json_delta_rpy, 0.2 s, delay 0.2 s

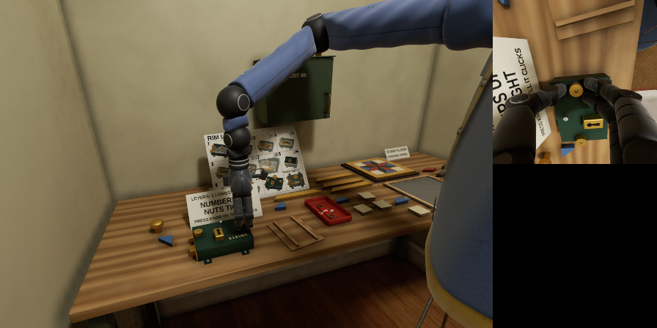R 639 -35 63, 0 -1 -100, -77 63 -1, 30, tips 0 -27 176, 15 25 178, -15 25 178. Base. Camera 160 427 484, 66 -68 -34, -73 -68 -5

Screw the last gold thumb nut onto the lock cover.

{"arm": {"position": {"x": 0.3, "y": 0.8, "z": 0.1}, "rotation": {"roll": 0.0, "pitch": 0.2, "yaw": 21.1}}}
